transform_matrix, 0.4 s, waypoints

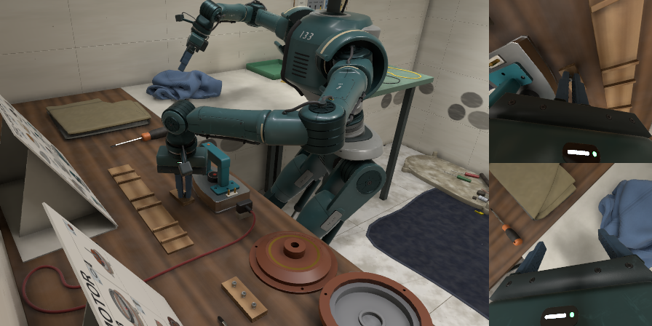R 449 -313 181, 48 -4 -87, -9 -100 0, 100. L 474 313 30, -2 -13 -99, 98 -18 0, 8. Base. Camera 494 1134 558, -17 -86 -48, -98 17 4
right matrix: 0.870 -0.094 0.484 0.449 -0.084 -0.996 -0.043 -0.313 0.486 -0.003 -0.874 0.181; gripper: 0.100
left matrix: 0.175 0.984 -0.024 0.474 0.976 -0.177 -0.129 0.313 -0.131 0.000 -0.991 0.030; gripper: 0.008
base: 0.000 0.000 0.000

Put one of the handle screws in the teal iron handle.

left matrix: 0.175 0.984 -0.023 0.474 0.976 -0.176 -0.130 0.313 -0.132 0.000 -0.991 0.042; gripper: 0.005
